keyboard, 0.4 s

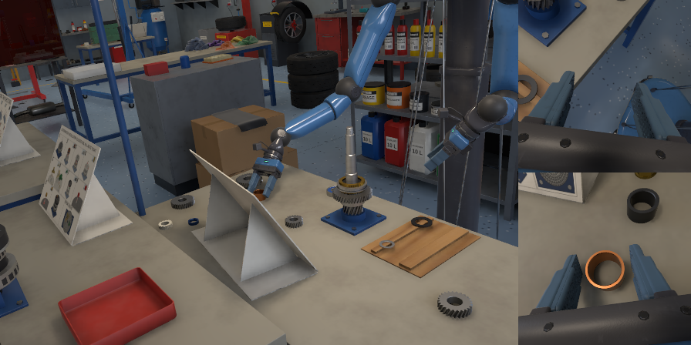R -76 667 1491, -43 64 -63, -82 1 57, 57. L 462 548 1326, -62 73 29, 42 0 91, 68. Base. Camera 695, -4 37 93, 99 11 0

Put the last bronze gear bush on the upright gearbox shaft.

R> f3 s1
